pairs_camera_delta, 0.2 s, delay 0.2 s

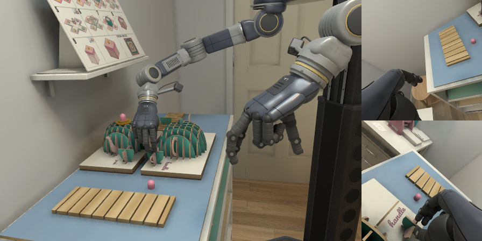R -86 84 858, 10 95 30, -11 30 -95, 8, tips 14 36 124, 21 59 125, 4 59 125, -10 41 66, -22 39 60. L 150 55 478, 6 94 33, 99 -9 7, 96, tips 15 12 123, 24 -105 125, 6 -106 126, -10 -40 66, -21 -39 60. Base. Camera 436, -6 -95 -32

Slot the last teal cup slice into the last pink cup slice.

R: position x=+9 y=-45 z=+4 rotation rx=+0.3 ry=+0.0 rz=+0.0 grip=+5 thumb thumb_x=+1 thumb_y=-3 thumb_z=+0 index index_x=+3 index_y=+2 index_z=+0 middle middle_x=+2 middle_y=+2 middle_z=+0 ring ring_x=+0 ring_y=+0 ring_z=+0 little little_x=+0 little_y=+0 little_z=+0 | L: position x=+0 y=+0 z=+0 thumb thumb_x=+0 thumb_y=+0 thumb_z=+0 index index_x=+0 index_y=-1 index_z=+0 middle middle_x=+0 middle_y=+0 middle_z=+0 ring ring_x=+0 ring_y=+0 ring_z=+0 little little_x=+0 little_y=+0 little_z=+0 | base forward=+0 left=+0 turn_left=+0.0
